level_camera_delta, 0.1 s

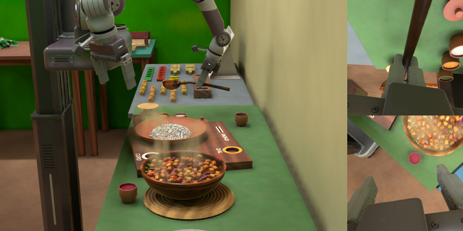R -161 329 1362, 17 96 22, 78 1 -63, 94. L 103 538 2146, -42 90 10, -23 0 -97, 10. Base. Camera 685, -1 30 95, 100 2 0

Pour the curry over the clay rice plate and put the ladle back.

R500500499 L500500499500500500490 B484454501
